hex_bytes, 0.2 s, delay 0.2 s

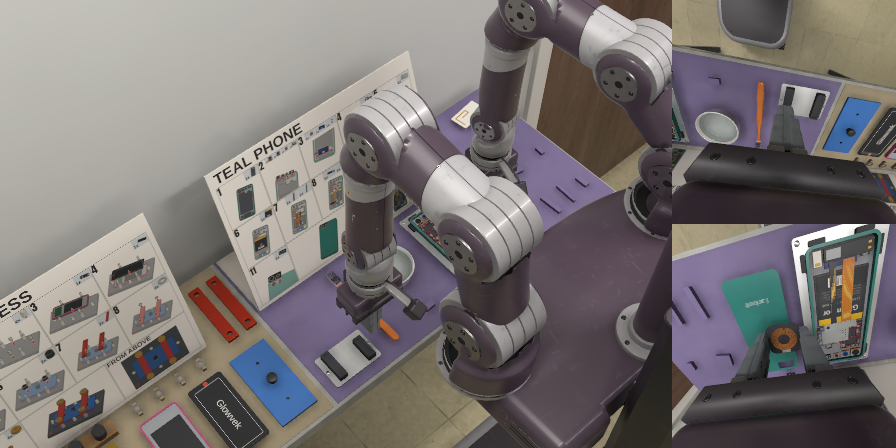R 214 1355 1028, 1 100 0, -80 1 -60, 43. L 1 1308 754, 0 100 0, -78 0 -63, 0. Base. Camera 1401, -3 81 59, 100 4 0

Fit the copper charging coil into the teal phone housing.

87A98881C8028017CE944800804801800800800FFF800800800
